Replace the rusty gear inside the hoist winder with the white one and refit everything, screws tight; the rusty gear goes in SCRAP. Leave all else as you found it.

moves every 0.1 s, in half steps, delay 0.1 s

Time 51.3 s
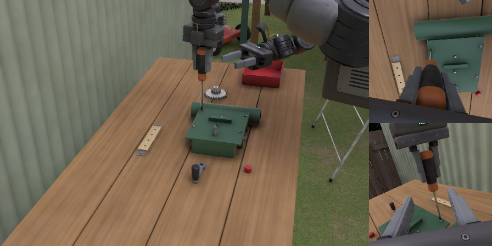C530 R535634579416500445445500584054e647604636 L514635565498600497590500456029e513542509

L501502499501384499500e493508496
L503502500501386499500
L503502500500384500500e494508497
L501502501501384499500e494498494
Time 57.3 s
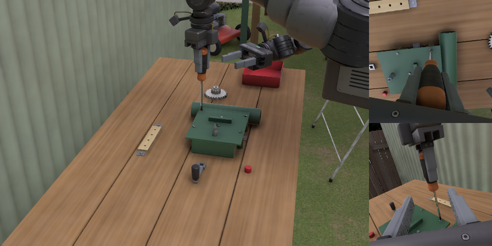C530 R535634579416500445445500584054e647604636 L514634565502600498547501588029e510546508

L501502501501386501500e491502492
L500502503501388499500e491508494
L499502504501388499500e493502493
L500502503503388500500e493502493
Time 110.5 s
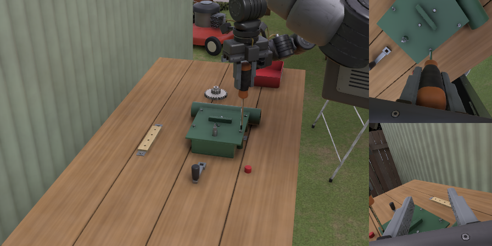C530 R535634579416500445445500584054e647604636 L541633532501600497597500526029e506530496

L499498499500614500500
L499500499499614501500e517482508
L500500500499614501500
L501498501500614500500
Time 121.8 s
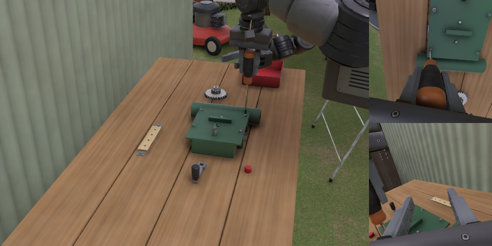C530 R535634579416500445445500584054e647604636 L548634557502600503413500549029e514539509

L501498499500616500500
L501500499500616500500e518472504
L500500497499614501500
L500498497499614501500
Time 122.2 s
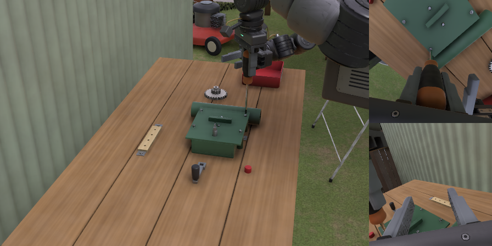C530 R535634579416500445445500584054e647604636 L548634557503600501477500597029e516535509

L500498500500612500500
L500500500500614500500e524474507
L499500499500614500500
L499498499500614500500e514490506
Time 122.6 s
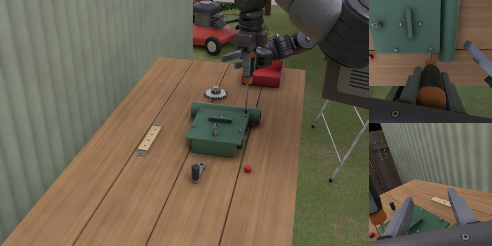C530 R535634579416500445445500584054e647604636 L548634557503600499548500588029e521530511

L500500497500614500500
L499500499499614499500e507498504
L499498499500614500500e503502503
L500500500500614500500e503502503
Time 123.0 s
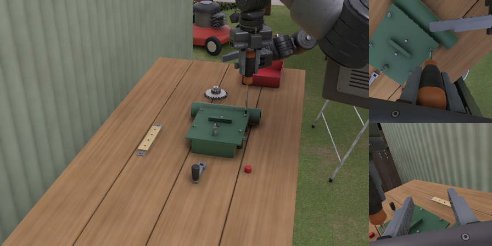C530 R535634579416500445445500584054e647604636 L548634556501600497599500513029e524527512

L499500499499614501500e500506503
L499498499499614501500
L500498500500614500500e500500500
L499498501500616500500
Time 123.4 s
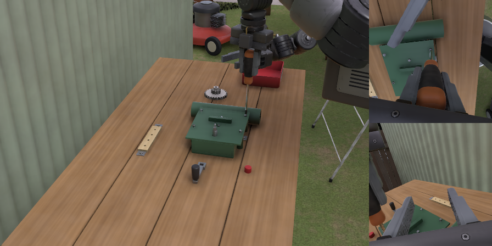C530 R535634579416500445445500584054e647604636 L547634556498600497577500436029e525528513

L500502500499606499500e501496499
L500506500500566500500
L500512500500526500500
L500510500
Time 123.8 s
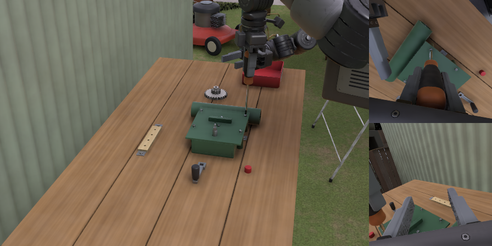C530 R535634579416500445445500584054e647605636 L547634557497600500516500401029e525527512

hold
hold
L500504500500452500500
L500502500501406499500
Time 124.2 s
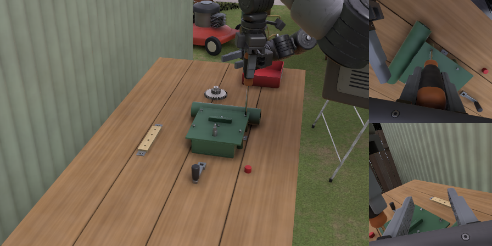C530 R535634579416500445445500584054e647604636 L547635557496600499514500401029e525528513

L499502499501386499500
L501502499501384499500
L501502499501384499500
L501502499501382499500
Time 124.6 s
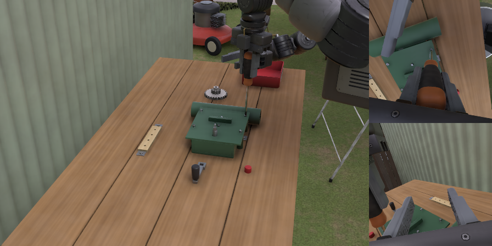C530 R535634579416500445445500584054e647605636 L547635556498600497577500436029e522533513

L503502500501382499500
L503502500501384499500
L501502501501386499500
L501502501501384499500e480524492
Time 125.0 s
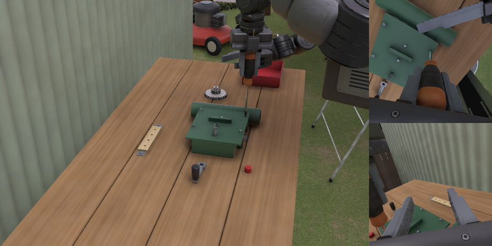C530 R535634579416500445445500584054e647604636 L548635556500600496599501514029e517539512

L501502501501382499500
L501502501503382500500e486512492
L501502501503382500500e490506493
L500502503501384499500e489504492
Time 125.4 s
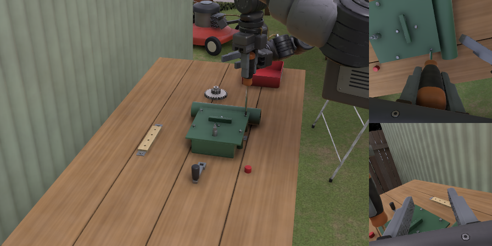C530 R535634579416500445445500584054e647604636 L548635556502600498556501583029e514544511

L500502503501384499500e490504493
L500502503503384500500e491506494
L500502503503382500500e494500494
L500502503503384500500
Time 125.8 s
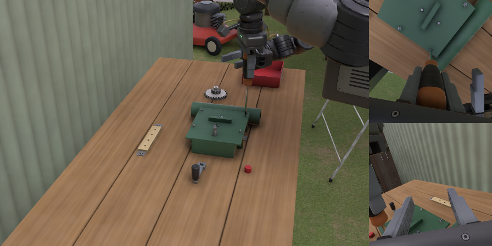C530 R535634579416500445445500584054e647604636 L548635556503600500476501597029e513544510

L500502503503384500500e499500499
L499502501503384500500e503492500
L499502501503384500500
L499502501503396500500e492528500
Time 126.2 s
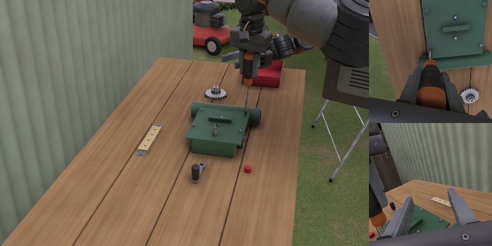C530 R535634579416500445445500584054e647604636 L548635557501600502411500546029e513543510

L499496501
L499490501501502499500
L499488501501558499500
L501494499500596500500
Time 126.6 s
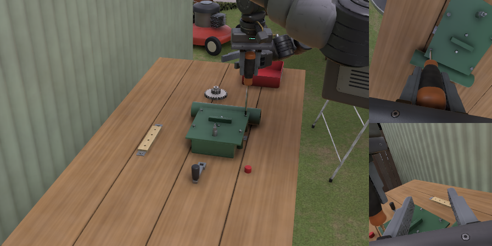C530 R535634579416500445445500584054e647604636 L548634557500600503400500507029e512546509

L501498499499612501500
L501500499499614501500e510474501
L500500500500614500500
L501500499500614500500
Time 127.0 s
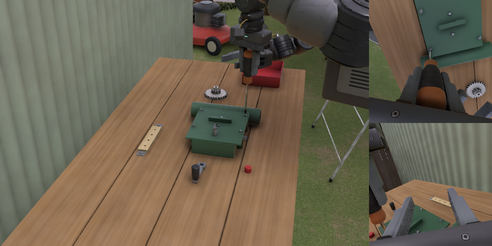C530 R535634579416500445445500584054e647604636 L548633557502600502432500574029e513542509

L500498497500614500500
L500498497500614500500e520470505
L499498499499614501500
L500500500499616501500
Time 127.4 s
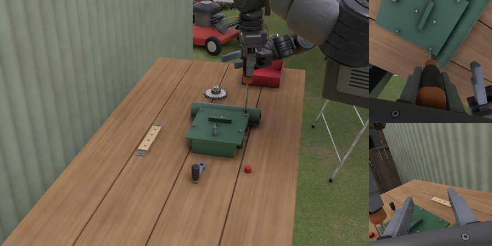C530 R535634579416500445445500584054e647604636 L548633556504600500509500600029e516537510

L500500500500614500500
L501498499499614499500e526470505
L499498499500614500500
L499498499500614500500
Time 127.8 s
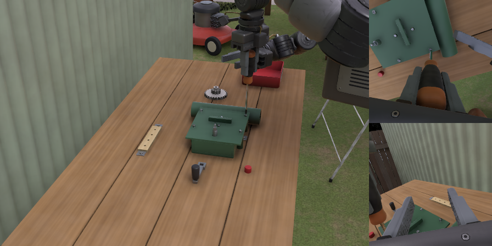C530 R535634579416500445445500584054e647604636 L548633557502600497580500560029e521531511

L499500499500616500500e513488504
L499500499500614500500e509494503
L499500499499614499500e504498501
L499498499500614500500e500502500
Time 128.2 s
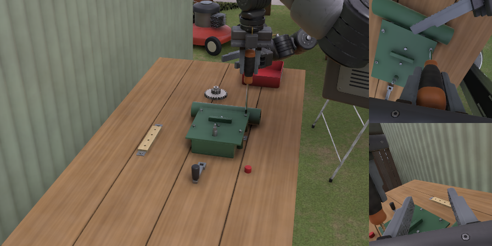C530 R535634579416500445445500584054e647604636 L548633556499600497598500481029e524528512

L500498500500614500500e500500500
L500500500500616500500e504496501
L500500500500614500500e500500500
L500500500500606500500e496504499
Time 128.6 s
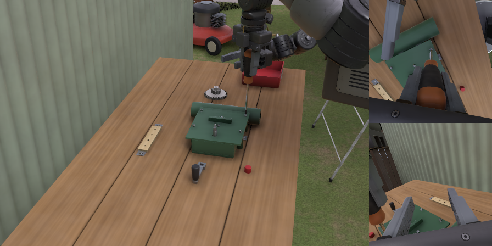C530 R535634579416500445445500584054e647604636 L547633556497600498551500414029e525527512

L500506500500568500500
L500512500500526500500
L500510500
hold
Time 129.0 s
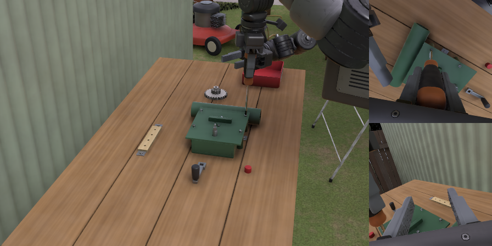C530 R535634579416500445445500584054e647604636 L547635556497600500503500400029e524528512

hold
hold
L500502500500454500500
L500502500500406500500
